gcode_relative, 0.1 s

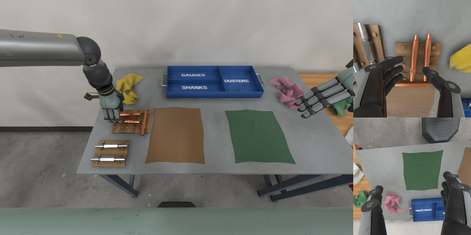R 405 -445 288, 0 0 -100, 0 100 0, 126, tips 0 -75 145, 23 74 147, 0 74 147, -23 74 147. L 533 259 84, -1 0 -100, 100 -6 -1, 41, tips 0 32 145, 23 -27 147, 0 -27 147, -23 -27 147. Base. Head 0 54. Camera 127 -1 629, 58 0 -81, 0 -100 0

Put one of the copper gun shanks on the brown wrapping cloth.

T2 G91 G1 X0.0 Y0.0 Z0.0 A0.0 B0.0 C0.0 S35.1
T2 M100 (thumb) 0.0 -0.4 -1.0
T2 M100 (index) 0.0 2.9 -1.0
T2 M100 (middle) 0.0 2.9 -1.0
T2 M100 (ring) 0.0 2.9 -1.0
